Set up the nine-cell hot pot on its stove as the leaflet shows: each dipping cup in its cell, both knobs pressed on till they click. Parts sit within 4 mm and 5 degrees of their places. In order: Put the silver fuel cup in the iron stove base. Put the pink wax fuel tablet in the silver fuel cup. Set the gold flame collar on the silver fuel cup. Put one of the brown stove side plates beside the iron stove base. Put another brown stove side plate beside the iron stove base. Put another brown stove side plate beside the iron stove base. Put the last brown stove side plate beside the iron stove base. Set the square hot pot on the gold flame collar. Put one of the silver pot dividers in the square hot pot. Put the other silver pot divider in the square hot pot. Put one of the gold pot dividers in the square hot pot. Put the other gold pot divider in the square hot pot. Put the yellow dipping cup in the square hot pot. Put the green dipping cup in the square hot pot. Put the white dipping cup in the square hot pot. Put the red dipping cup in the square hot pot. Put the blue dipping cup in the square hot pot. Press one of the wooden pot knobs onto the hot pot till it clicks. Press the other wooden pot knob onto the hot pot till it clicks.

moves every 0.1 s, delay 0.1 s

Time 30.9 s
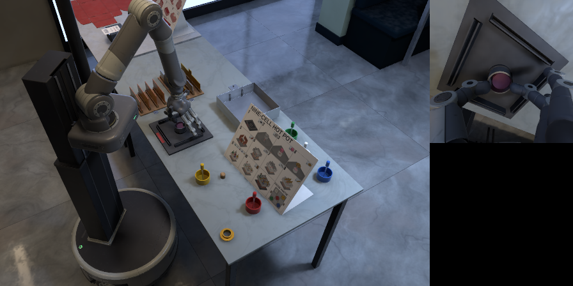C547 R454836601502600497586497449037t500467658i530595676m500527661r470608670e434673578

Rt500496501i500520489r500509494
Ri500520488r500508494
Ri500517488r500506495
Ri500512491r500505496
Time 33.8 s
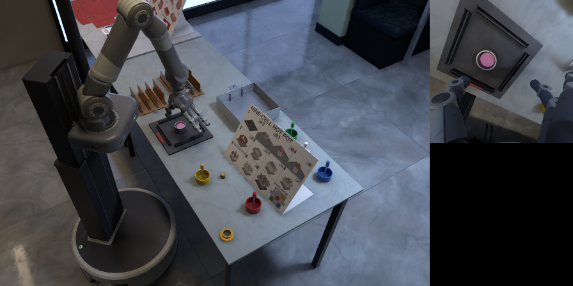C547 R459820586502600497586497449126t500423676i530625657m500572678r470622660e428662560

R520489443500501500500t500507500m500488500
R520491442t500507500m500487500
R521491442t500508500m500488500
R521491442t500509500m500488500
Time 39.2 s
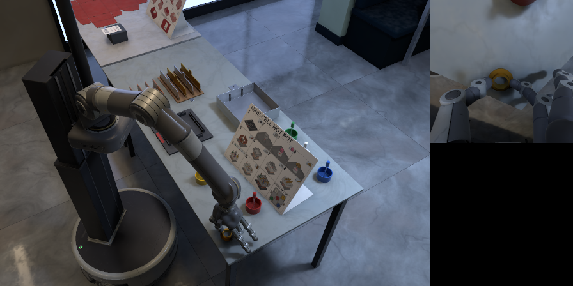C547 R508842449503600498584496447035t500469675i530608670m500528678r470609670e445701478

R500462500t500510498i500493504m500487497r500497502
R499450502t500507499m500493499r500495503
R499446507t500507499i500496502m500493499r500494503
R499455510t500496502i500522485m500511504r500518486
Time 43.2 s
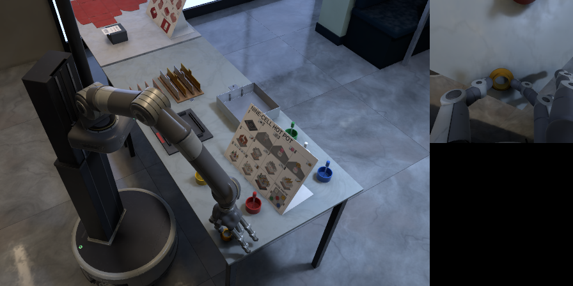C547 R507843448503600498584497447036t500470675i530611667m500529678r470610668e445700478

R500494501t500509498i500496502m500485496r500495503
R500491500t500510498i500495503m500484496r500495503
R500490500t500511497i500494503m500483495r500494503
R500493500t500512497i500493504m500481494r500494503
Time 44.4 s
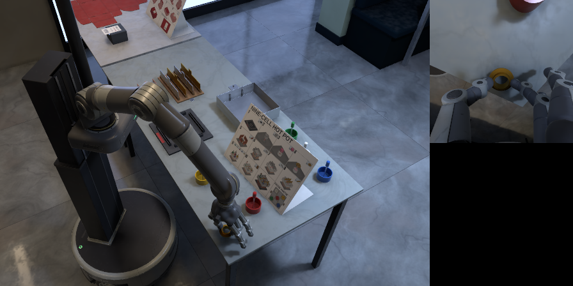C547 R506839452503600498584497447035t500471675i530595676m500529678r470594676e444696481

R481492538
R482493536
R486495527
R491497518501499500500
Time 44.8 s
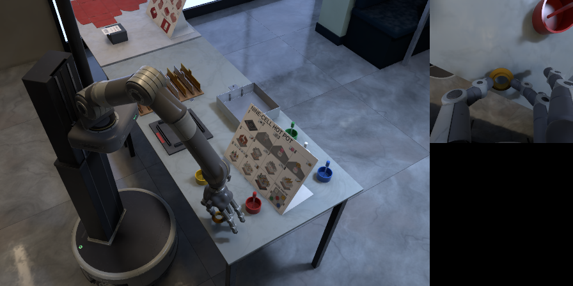C547 R498836467503600498584496447035t500471675i530595676m500529678r470594676e442686488

R496498509
hold
R500499500
hold
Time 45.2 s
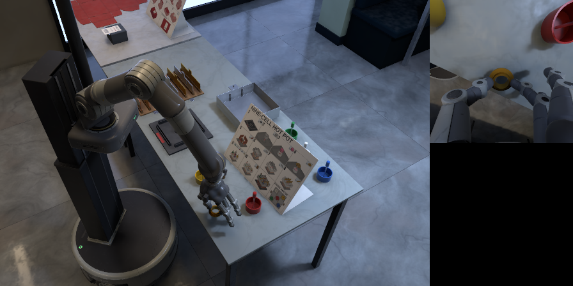C547 R496835472504600498585496447035t500471675i530595676m500529678r470594676e441683491

R500498500
R500489500
R500477501
R499461505e480476508
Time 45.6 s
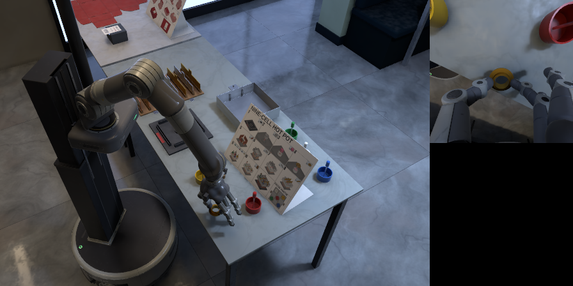C547 R496832472504600499585496447035t500471675i530595676m500529678r470594676e440682491

R499450511
R498449524
R498454538
R498468551
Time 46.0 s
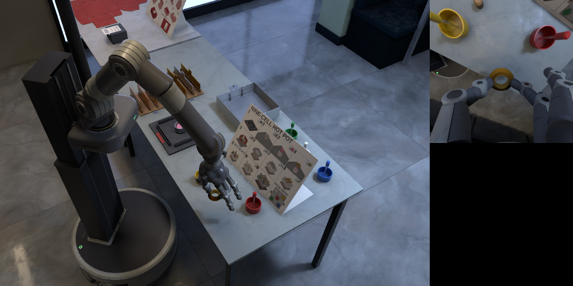C547 R495811479504600498585496447035t500471675i530595676m500529678r470594676e431670498

R498481558
R498494561501500500500
R497502562
R494507562501499500500
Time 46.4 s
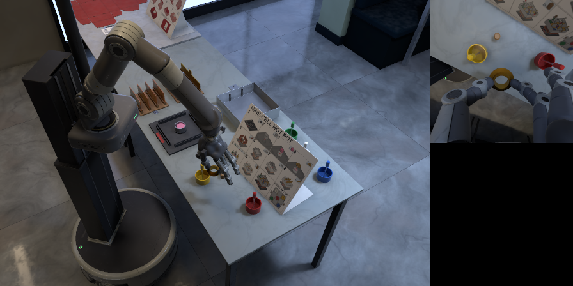C547 R494805505504600499585496447035t500471675i530595676m500529678r470594676e426661512

R493508562
R490509561
R486509560
R482508559e502499524
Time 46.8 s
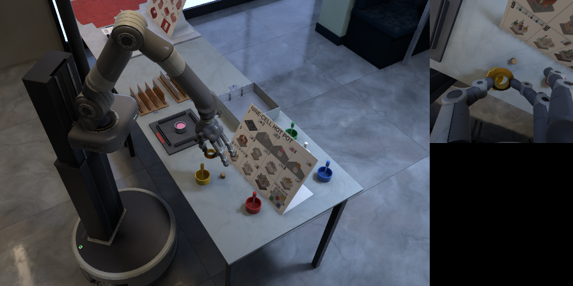C547 R491808532504600499585496448035t500471675i530595676m500529678r470594676e429660524

R479508558501499500500
R476508557
R473508556
R470508554
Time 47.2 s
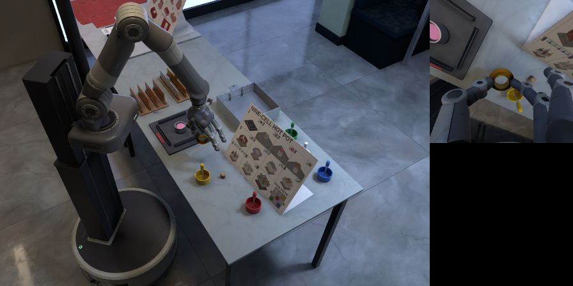C547 R481812557504600499586496449035t500471675i530595676m500529678r470594676e430659536

R467508552501499500500
R465509551
R465509550
R465511550501499500500
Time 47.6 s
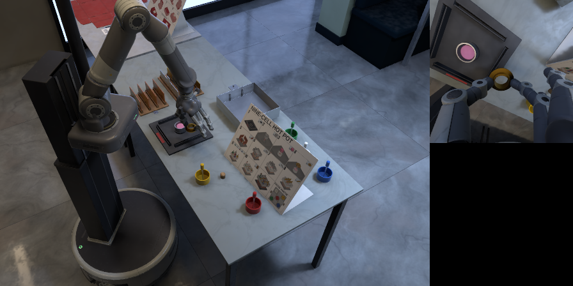C547 R466816580505600499586496449035t500471675i530595676m500529678r470594676e428659551

R466512547
R473514538
R482516526501500499500
R491519513
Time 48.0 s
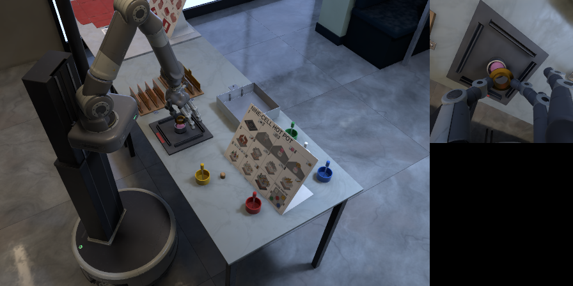C547 R453822599505600500586495450035t500471675i530595676m500529678r470594676e425662567

R497519503
R500512499
R500504499
hold
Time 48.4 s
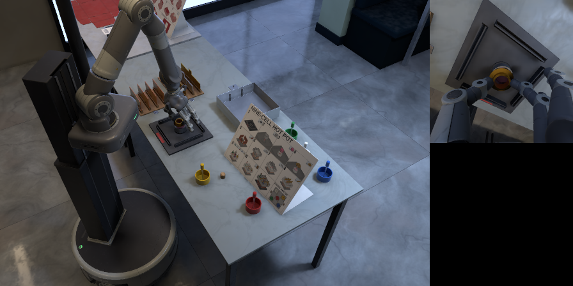C547 R452829601505600500586495450034t500471675i530595676m500529678r470594676e427667575

hold
R501500500
R502501500499500500500
R502503499
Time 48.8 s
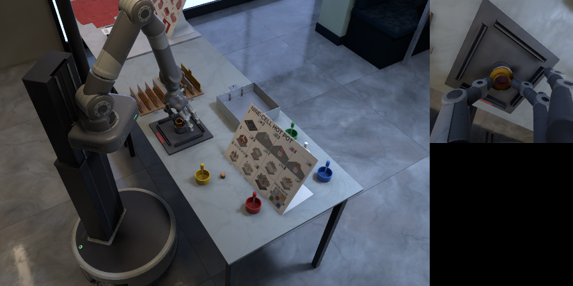C547 R452829601506600500586495450034t500471675i530595676m500529678r470594676e427667575

R501505499
R500507500
R500506500
R500503500
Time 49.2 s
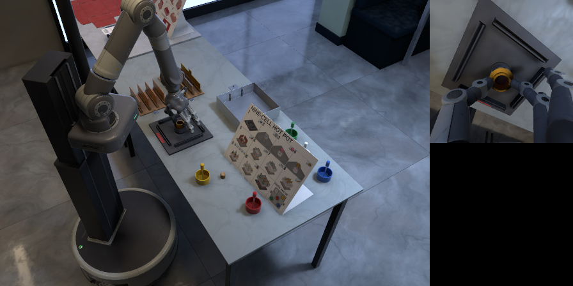C547 R453832601505600500586495450034t500471675i530595676m500529678r470594676e428669577

hold
hold
R500499500
R500495500
R500492500
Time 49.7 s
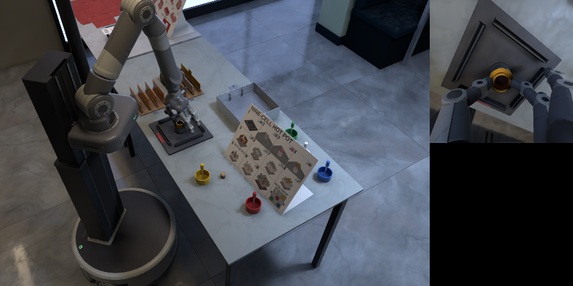C547 R453832601506600499586495450034t500471675i530595676m500529678r470594676e428669577

R500491500
R499494500
hold
hold
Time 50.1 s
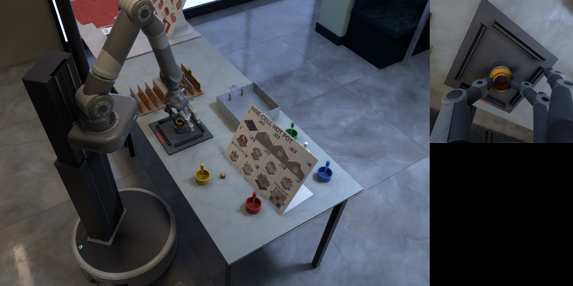C547 R453829601506600500586495450034t500471675i530595676m500529678r470594676e427667575

R500500499503500498500
R500500499505500495500
R499500498506500495500
R499500499506500495500
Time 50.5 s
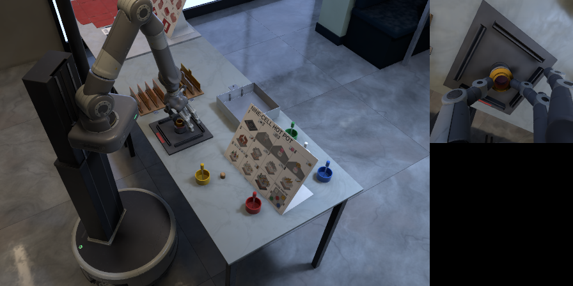C547 R453829601509600503586494449034t500471675i530595676m500529678r470594676e425666576

R500503499
R500506500
R500507500
R500507500
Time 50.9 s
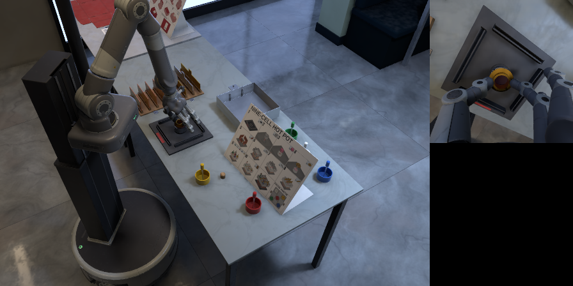C547 R452830601513599509586493449034t500471675i530595676m500529678r470594676e423666579

hold
hold
hold
hold
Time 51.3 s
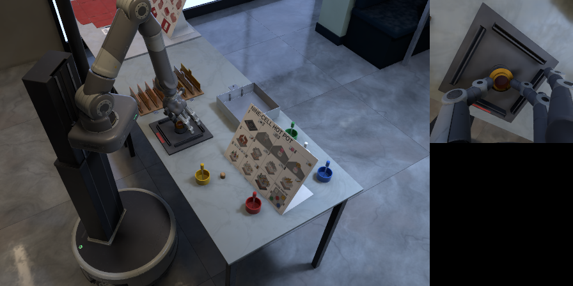C547 R452832601513599509586493449034t500471675i530595676m500529678r470594676e424668581

R500500500t500506499m500489497
Rt500499500m500499500
Rt500498500m500502500
Rt500497500m500503500
Rt500496500m500504500
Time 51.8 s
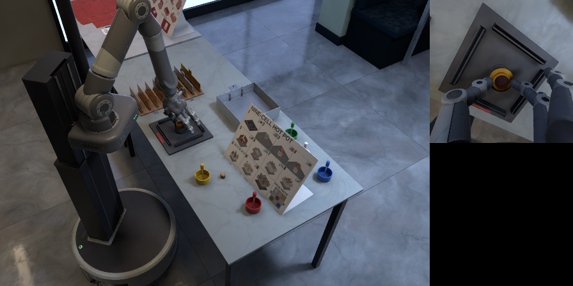C547 R452832601513599509586493449036t500470676i530595676m500530678r470594676e424668581

Rt500494500i500509496m500505500r500509496
Ri500519490m500503500r500516491
Ri500520488r500517491
Rt500498500i500516489r500516490
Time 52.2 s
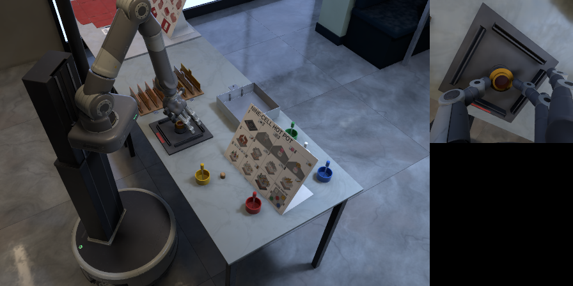C547 R452832601513599509586493449046t500465676i530604672m500534678r470602672e424668581

Ri500512491r500513491
R500497500i500509493r500511492
R500493500r500507494
R500491499i500502498
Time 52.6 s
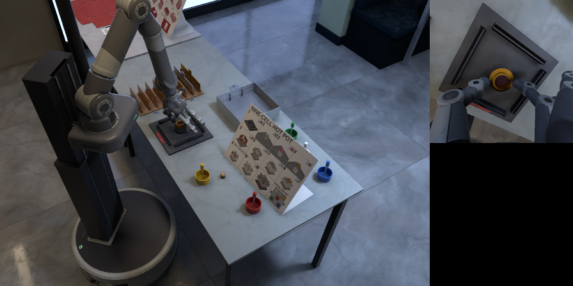C547 R452832601513599509586493449048t500463676i530623659m500535678r470621660e423668580

R499490499r500502498
R500492500r500505496
Ri500503497
Rr500502498
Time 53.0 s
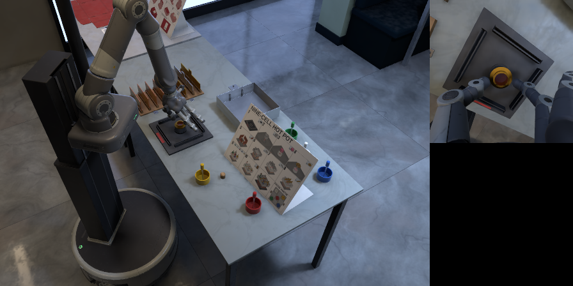C547 R452828601513599509586493449048t500463676i530622659m500535678r470622659e422665577

hold
hold
Rt500497501i500502498m500503500r500498501
Rt500483505i500494505m500516504r500491508
Rt500464505i500483512m500530504r500479515
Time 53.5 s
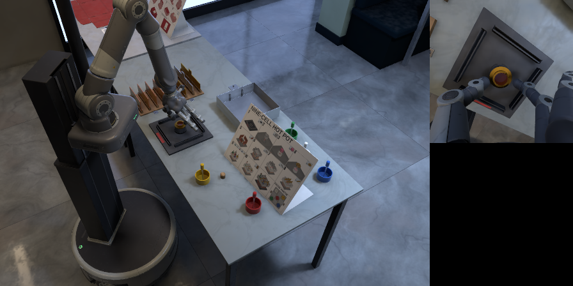C547 R453828600513599509586493449051t500462676i530622660m500536678r470623658e422665576

Rt500451500i500475516m500545501r500471518
Rt500463497m500540496r500475514
Ri500492503
Rt500487495i500501498
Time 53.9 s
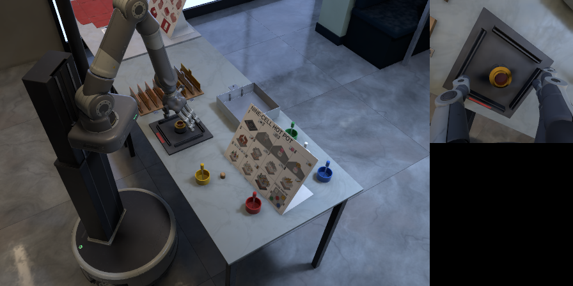C547 R453828601513599509586493449145t500416679i530592679m500584680r470594677e422665576

Rm500504499
Rt500495498
R500493500t500506500i500493498m500492500r500491500
R500483500t500512500i500489498m500488500r500487500
